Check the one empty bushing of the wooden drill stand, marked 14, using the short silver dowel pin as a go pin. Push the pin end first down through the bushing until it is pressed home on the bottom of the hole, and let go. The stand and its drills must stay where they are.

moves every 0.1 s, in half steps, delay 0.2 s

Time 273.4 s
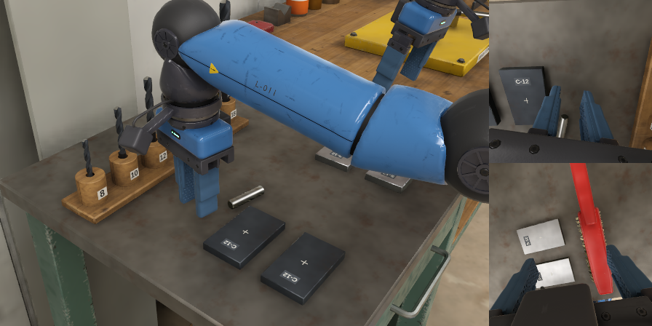C533 R563586445477597510565508575094e641569413 L489606387503600503435499576027e555556344

L542502535
L537508531
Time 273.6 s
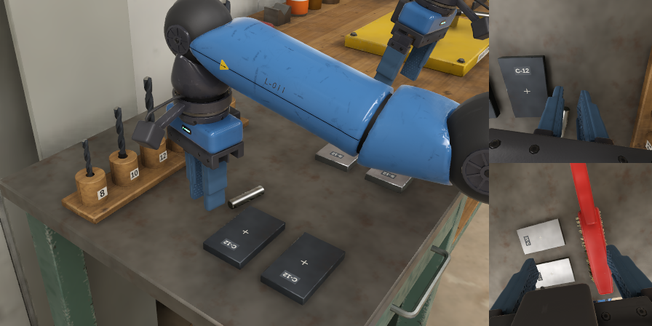C533 R563586444477597510565508575094e641569413 L492605390502600503435499576021e557556345

L522510521500498500500
L509514509
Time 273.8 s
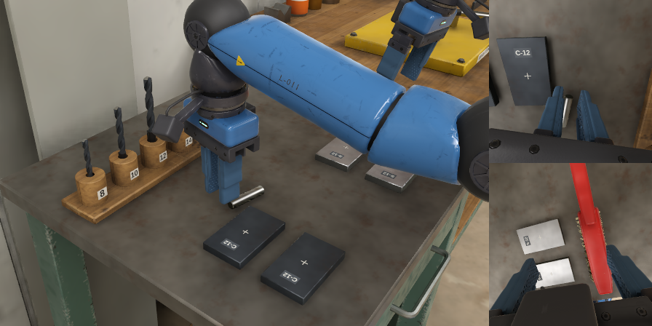C533 R564586445477597509565508575094e641569413 L497606394502600503435499576021e560558346

L504526502
L502536500
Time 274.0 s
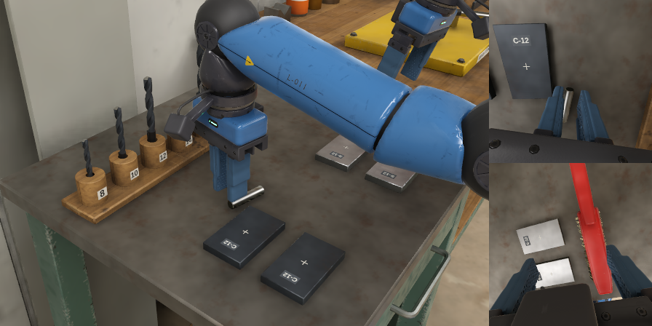C533 R564586445477597509565508575094e641569413 L499607396502600503434499575021e561558347

L500532500
L500518500
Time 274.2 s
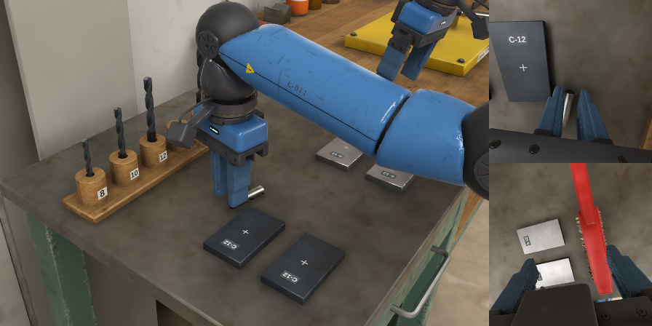C533 R563586444477597510565508575094e641569413 L499611396502600503434500575021e561558347

L500508500
L500504500500500500479
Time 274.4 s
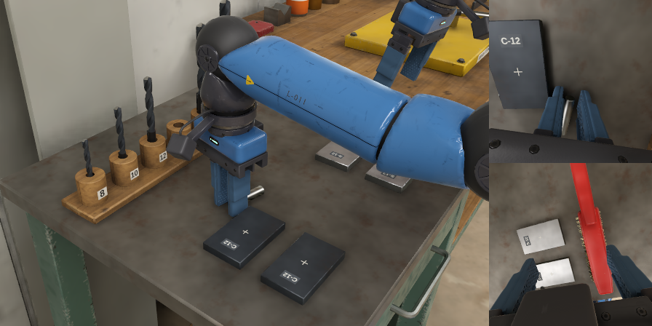C533 R563586444477597510565508575094e641569413 L499614396503600503434500575021e562558346

hold
hold
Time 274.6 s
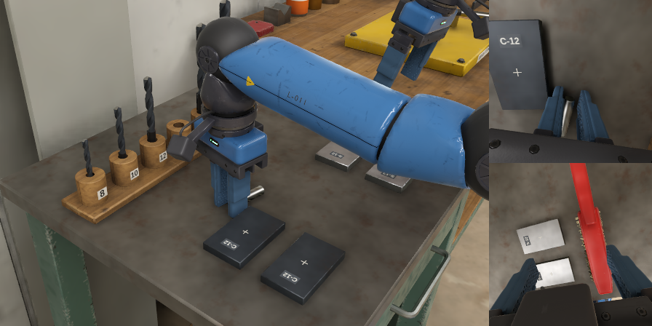C533 R564586444477597510565508575094e641569413 L499614396502600503434500575021e561558347

hold
L500504500
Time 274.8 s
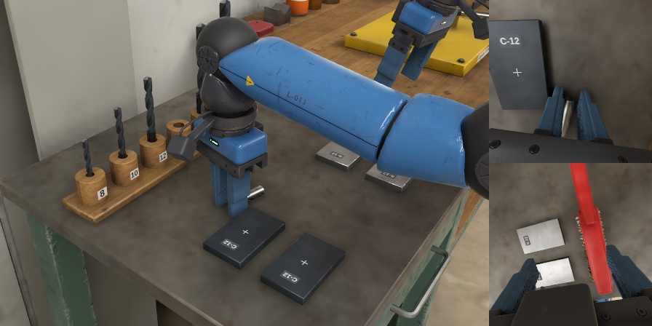C533 R564586444477597510565508575094e641569413 L499614396503600502434500575021e561558347

hold
hold
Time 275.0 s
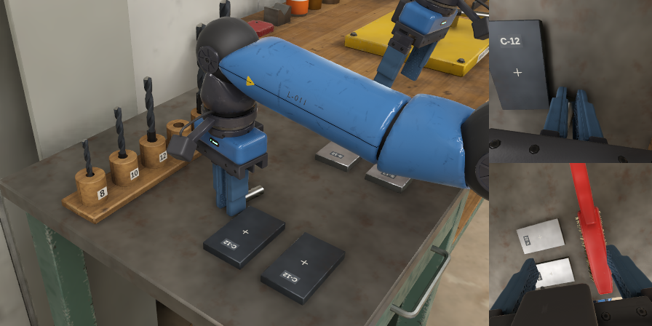C533 R564586444477597510565508575094e641569413 L499614396502600503434500575013e561558347

hold
L498496502503500504500
L498486502507500511500
L494470503507500523500
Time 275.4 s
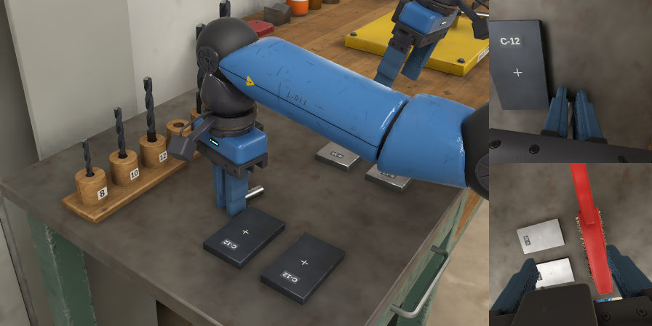C533 R564586444477597510565508575094e641569413 L499614396503600503434500575013e561558347

L489456505508500537500
L485444508504500553500
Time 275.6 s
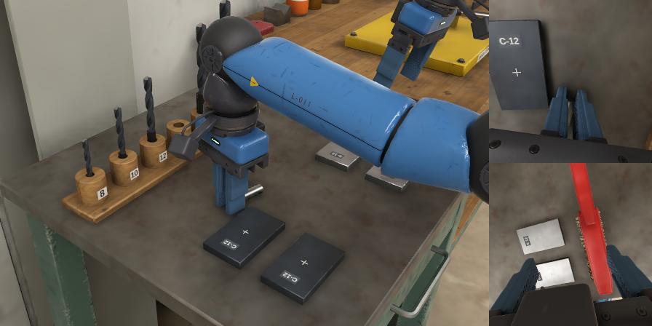C533 R563586445477597509565508575094e641569413 L498613396499600505434495575013e563560345

L482438514500500564500
L479434522497502574500
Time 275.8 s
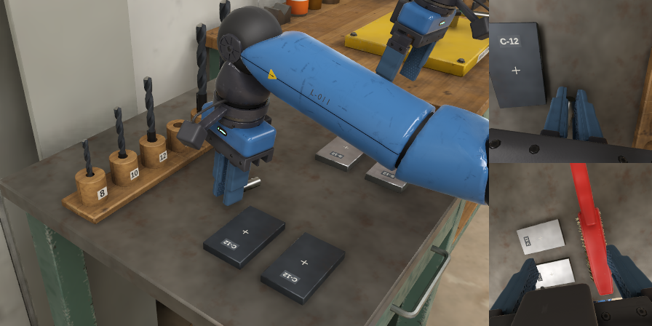C533 R563586445477597509565508575094e641569413 L497608397485599508436485575013e568563343

L477430527492506582500
L478432536486512583500
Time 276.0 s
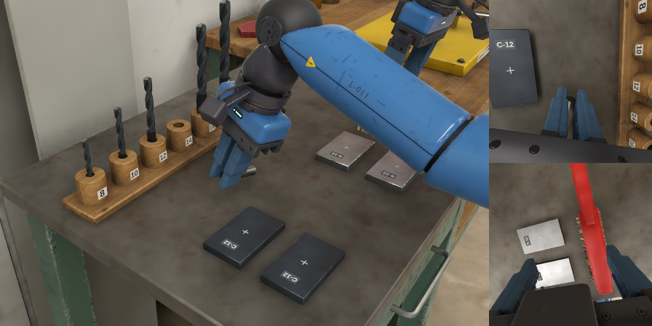C533 R563586444477597510565508575094e641569413 L495601398462592508441470575013e575566341

L479438544480518578500
L479446554475524576500
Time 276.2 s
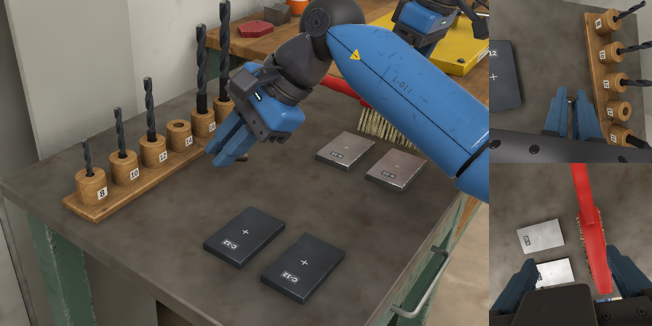C533 R564586444477597509565508575094e641569413 L493594401437577506454456577013e582568339

L483458560471530573500
L482472564466532566500
